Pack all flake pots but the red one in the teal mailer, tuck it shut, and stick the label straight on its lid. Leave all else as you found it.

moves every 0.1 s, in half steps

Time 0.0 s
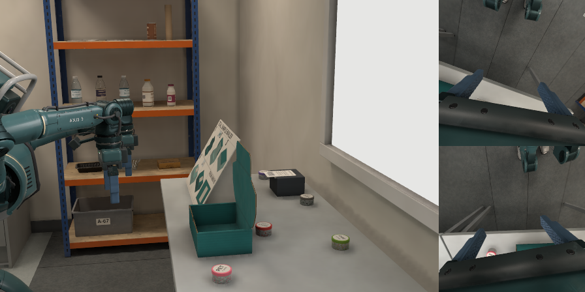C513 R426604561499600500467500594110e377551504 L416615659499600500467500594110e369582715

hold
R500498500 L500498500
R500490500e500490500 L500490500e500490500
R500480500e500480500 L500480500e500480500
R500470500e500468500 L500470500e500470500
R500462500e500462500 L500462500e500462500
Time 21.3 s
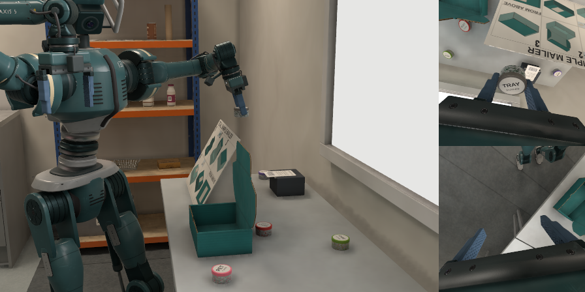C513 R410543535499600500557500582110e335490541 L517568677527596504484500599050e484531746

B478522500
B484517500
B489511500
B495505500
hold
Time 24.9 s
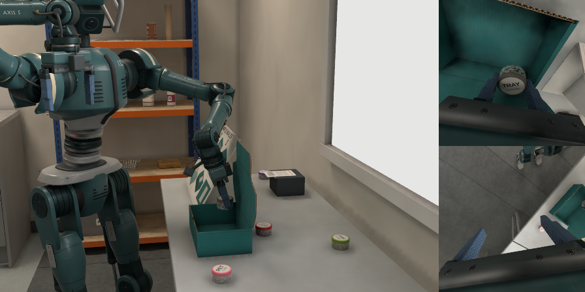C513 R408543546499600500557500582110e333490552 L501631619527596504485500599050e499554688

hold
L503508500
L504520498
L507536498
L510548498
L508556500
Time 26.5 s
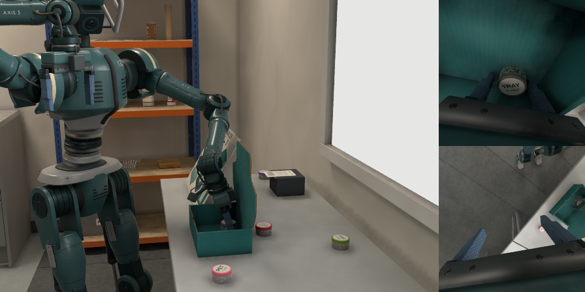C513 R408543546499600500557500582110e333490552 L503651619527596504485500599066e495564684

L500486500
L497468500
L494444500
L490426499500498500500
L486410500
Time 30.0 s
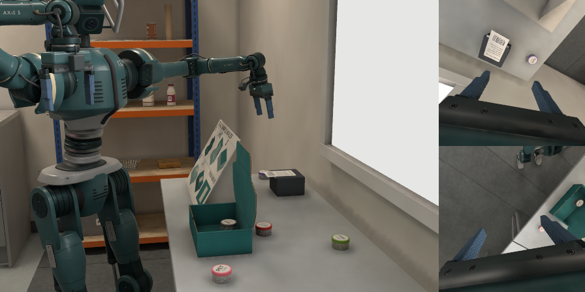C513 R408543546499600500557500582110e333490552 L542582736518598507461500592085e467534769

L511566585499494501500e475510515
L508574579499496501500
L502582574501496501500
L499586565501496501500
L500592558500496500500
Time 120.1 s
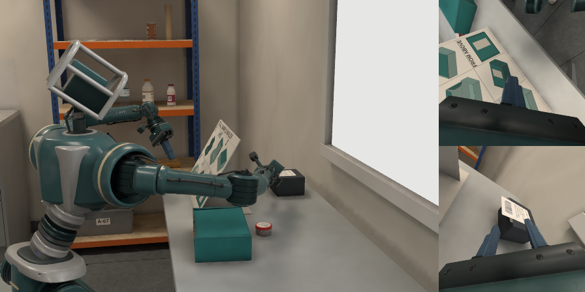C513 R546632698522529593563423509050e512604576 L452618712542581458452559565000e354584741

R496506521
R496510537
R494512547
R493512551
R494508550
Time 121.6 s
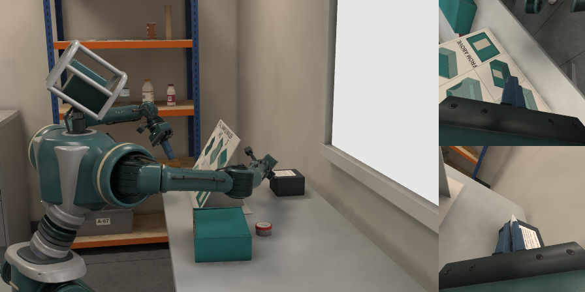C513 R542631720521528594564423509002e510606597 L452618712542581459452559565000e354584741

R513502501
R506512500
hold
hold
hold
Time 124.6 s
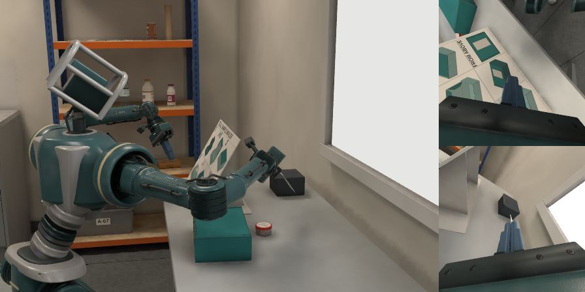C513 R539607644522529593564424509000e490595527 L452618712542581458452559565000e354584741

hold
R500500500500500500500
hold
hold
B499500499
B496498492
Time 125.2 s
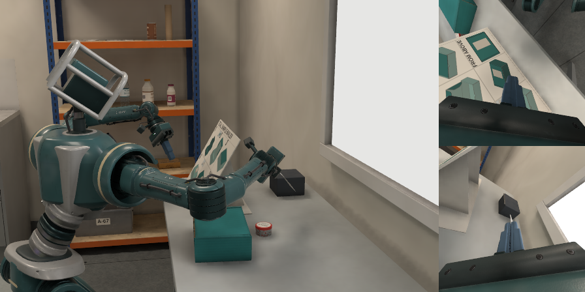C513 R539607643522529593564423509000e489595527 L452618712542581458452559565000e354584741

B491495480
B484491465
R500500497 B477489452
B472487441
B468485433
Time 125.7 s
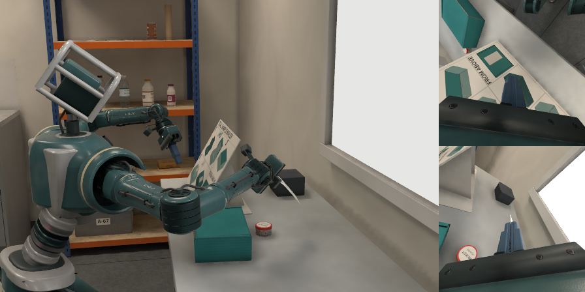C513 R537607612535529589564423500000e472595503 L461618692536581453462559571000e368584734

B466484428
B465483425
B466484427
B468485431
B471487437
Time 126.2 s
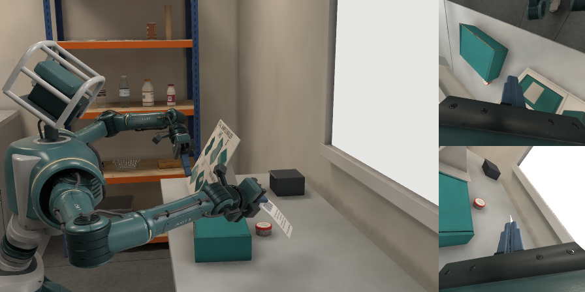C513 R525607558555529578562423485000e431595466 L471618655523581446480559579000e392584716

B475488447
B481490458
B487494472
B494497487
hold
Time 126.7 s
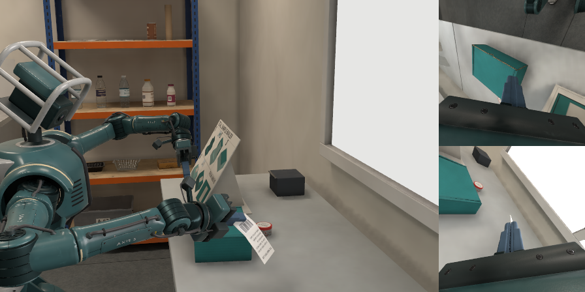C513 R510607526567529568559423475000e407595452 L471618630514581443493558581000e402584705

hold
hold
hold
hold
R498500514500498500500
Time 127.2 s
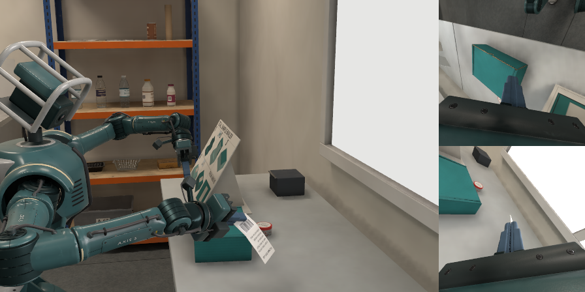C513 R510607526567529568559423475000e407595452 L471618630514581443493559581000e402584705

R493502531500494500500
R486504558500488500500
R481504578500484500500
R477506591500482500500
R476506596500482500500
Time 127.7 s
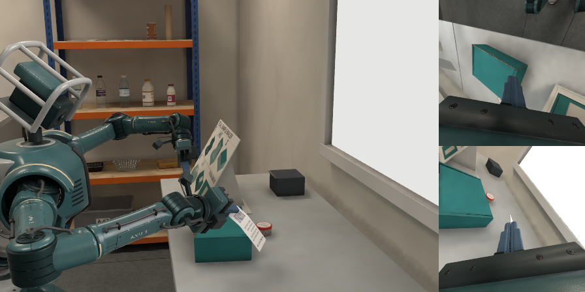C513 R506608542559529575561423482000e415597454 L471618630514581443493559581000e402584705

R478504597500480500500
R476504598500480500500
R476504596500482500500
R476504596500480500500e562510536
R476504596500480500500e561506538
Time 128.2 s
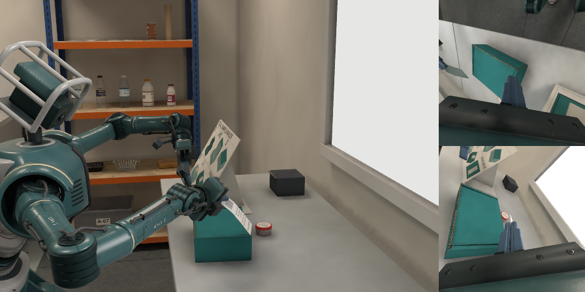C513 R499609571543529586564423494000e430601462 L471618630514581443493559581000e402584705

R476506596500480500500
R477506591500482500500
R479504584500484500500
R484502564500488500500
R489502541500492500500
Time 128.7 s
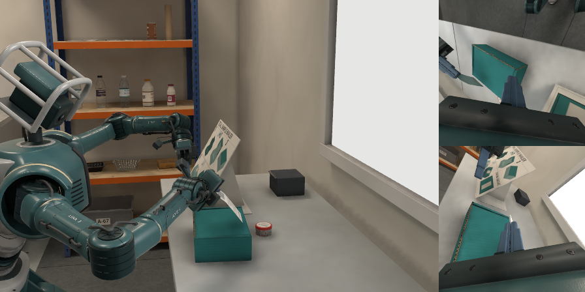C513 R493610592530529591564423504000e445603473 L471618630514581443493559581000e402584705

R495500520500496500500
hold
R500500500
hold
hold
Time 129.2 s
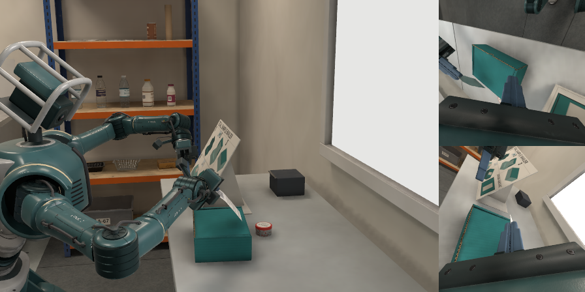C513 R493611593529529591564423504000e446603475 L471618630514581443493559581000e402584705

R499506499
R499512499 L503500497
R497522500 L514504485
R494530500 L529506469500502500500
R490534499 L547510450500504500500
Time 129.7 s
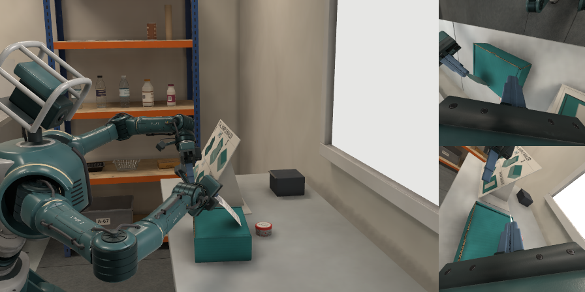C513 R492616593529529591564423504000e446605475 L476619626514581442493559581000e406584703

R486534498 L560512439500504500500
R482534499 L567514431500504500500
R482532499e493504493 L567514429500504500500
R482532499e493504493 L570514426500504500500
R483534498 L571514427500504500500
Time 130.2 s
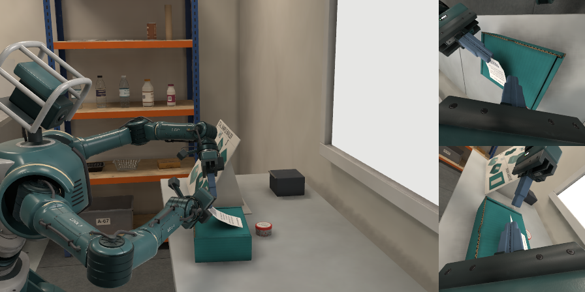C513 R487624593529529591564423504000e444607473 L493623607510581442496559581000e425585686

R487536499 L567514431
R492532500 L560512436500502497500e544500418
R493526502 L547510450500504497500
R494516500 L532506469
R497508500 L515504487
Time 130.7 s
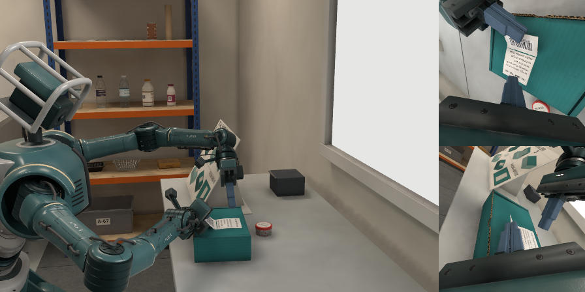C513 R485631593529529591564423504000e442610473 L506625594509581442499559581000e436586666

L505500494
hold
hold
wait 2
L500500503
hold
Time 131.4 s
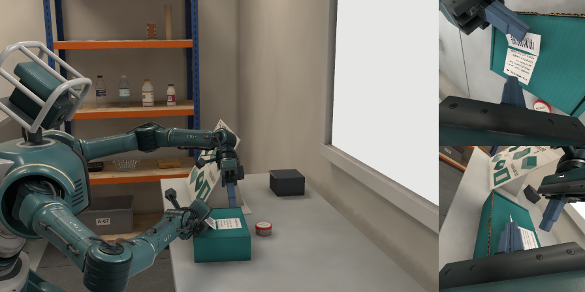C513 R485631593529529591564423504000e442610473 L506625594510581442499559581000e436586665

L501498501
hold
R500502500
hold
L500504497
L503508491
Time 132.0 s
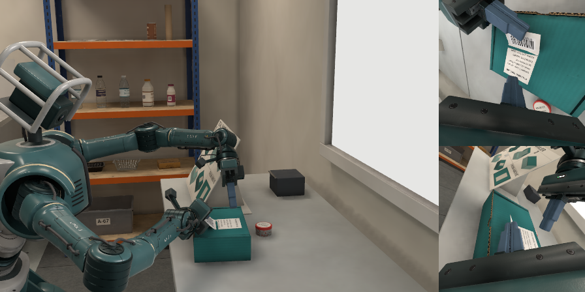C513 R485631593529529591564423504000e442610472 L506625593510581442499559581000e436586665

L504514484
L508520477
L508526477
L505526480
L504522487
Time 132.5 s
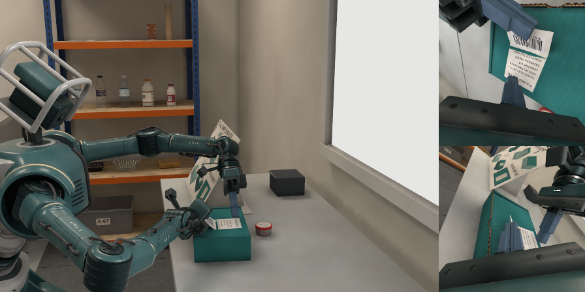C513 R485631593529529591564423504000e442610473 L507631588510581442499559581000e438589661

L503514494
L501512499
L501514501
L500518500
L500518500
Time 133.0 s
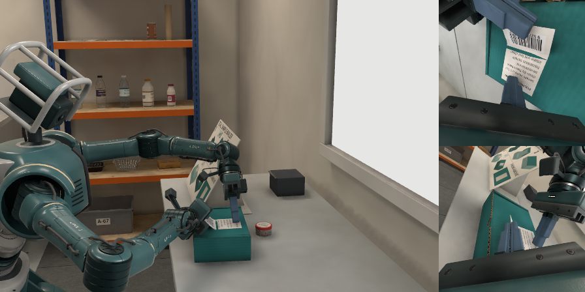C513 R485631593529529591564423504000e442610473 L508634588510580441499559581000e438591660

L500520500
hold
hold
R500500500499500501516
R503500500
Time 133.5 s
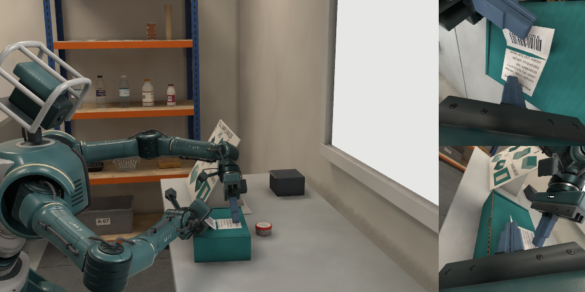C513 R485631593529529591564423504005e442610473 L508634588510580441499560580000e438592661

R503496500
R503492500
R497486500
R491484497
R481480494
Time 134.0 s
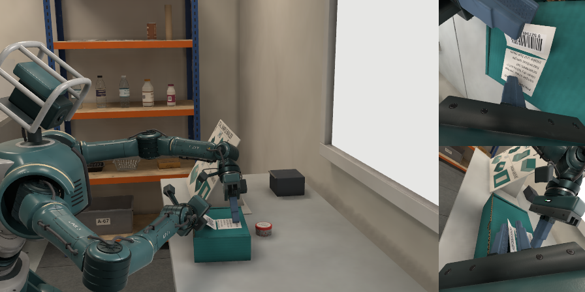C513 R484628593529530591564423505016e442610472 L508634588510580441499560580000e438592661

R475478485 L500516500
R478474468 L500502500
R481474450 L494486500
R485474431 L470480497
R487474417 L446482496
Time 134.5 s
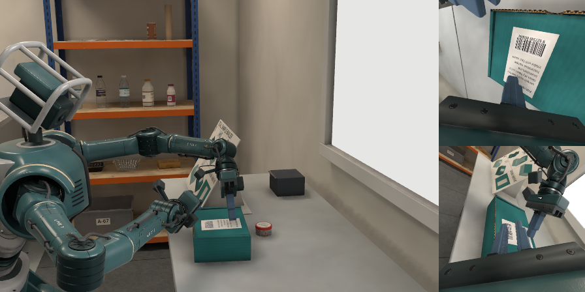C513 R479621580529530591564423504016e432604463 L503632587510581442499559581000e437590663

R493476411 L452500499
R496476408 L473518499
R497476410 L490528499
R497478415 L496528499
R498484435 L500520500
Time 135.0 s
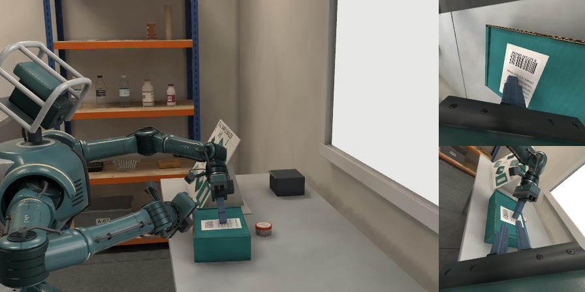C513 R477615558529530591564423504016e411596453 L498634587510580441499559581000e435590669

R503490456 L500516500
R504496479 L500502500
R503500494500498500500 L494486500
L469480498e489474517
L446480496e483474533
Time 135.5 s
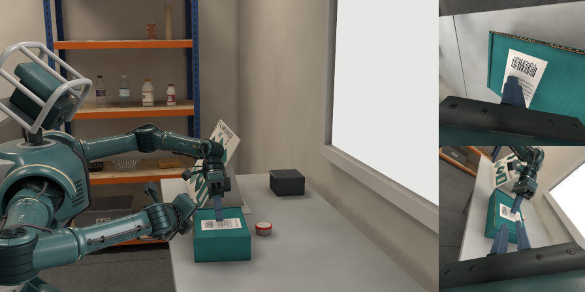C513 R478614552529529591564423505016e406594452 L496632587510581442499559581000e434588670

L450500497e485490530
R500500500 L473518499e493502516
L490530499
L499528499
L500518500
